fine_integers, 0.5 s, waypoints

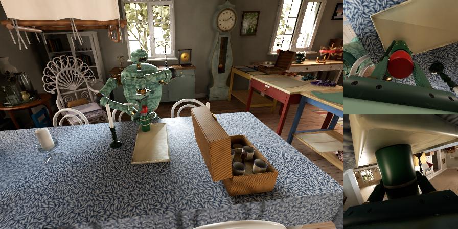R 612 97 72, 70 68 -23, -69 72 0, 69. L 605 93 196, 0 1 -100, 89 -45 0, 59. Base. Camera 1717 318 683, -90 -1 -44, 0 100 -3
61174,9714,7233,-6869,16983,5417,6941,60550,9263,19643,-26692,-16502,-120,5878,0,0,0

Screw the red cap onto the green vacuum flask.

61138,9704,7351,-6865,16964,5418,5938,60538,9380,19457,-26695,-16500,-126,5286,0,-4,2
